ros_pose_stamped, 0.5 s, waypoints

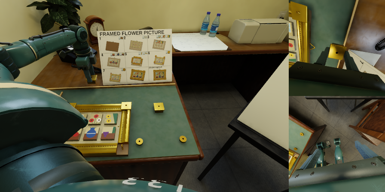R 373 -185 1047, 0 0 -100, 0 -100 0, 110. L 394 618 867, 0 0 -100, 77 64 0, 47. Base. Head 37 43. Camera 95 50 1273, 58 44 -68, 61 -80 0
right_pose: {position: {x: 0.3732, y: -0.1848, z: 1.0470}, orientation: {x: -1.000, y: 0.000, z: 0.000, w: 0.000}}
right_gripper: {position: 0.1100}
left_pose: {position: {x: 0.3940, y: 0.6178, z: 0.8669}, orientation: {x: -0.426, y: -0.905, z: 0.001, w: 0.000}}
left_gripper: {position: 0.0474}
base: {forward: 0.0000, left: 0.0000, turn_left: 0.000}
head: {pan: 0.650, tilt: 0.750}

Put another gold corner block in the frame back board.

right_pose: {position: {x: 0.3732, y: -0.1847, z: 1.0470}, orientation: {x: -1.000, y: 0.000, z: 0.000, w: 0.000}}
left_pose: {position: {x: 0.3940, y: 0.6177, z: 0.8759}, orientation: {x: -0.426, y: -0.905, z: 0.001, w: 0.000}}
left_gripper: {position: 0.0374}
base: {forward: -0.0020, left: -0.0008, turn_left: -0.001}
head: {pan: 0.648, tilt: 0.750}
